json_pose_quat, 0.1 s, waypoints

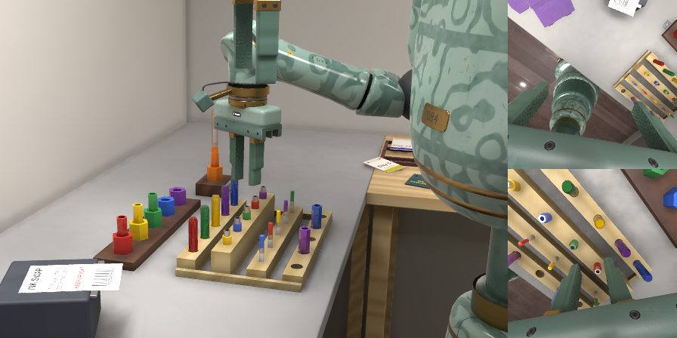R 284 -378 910, 1 0 -100, 56 -83 1, 30. L 346 -42 1139, 0 0 -100, 0 -100 0, 110. Base. Camera 506 709 1238, -20 -94 -28, -98 21 2
{"right": {"position": [0.284, -0.378, 0.910], "rotation": [0.002, 0.956, 0.292, 0.003], "gripper": 0.030}, "left": {"position": [0.346, -0.042, 1.139], "rotation": [0.000, -1.000, 0.000, 0.001], "gripper": 0.110}, "base": [0.000, 0.000, 0.000]}

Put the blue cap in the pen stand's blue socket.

{"right": {"position": [0.208, -0.357, 0.898], "rotation": [0.002, 0.958, 0.288, -0.006]}, "left": {"rotation": [0.000, -1.000, 0.000, 0.000]}}
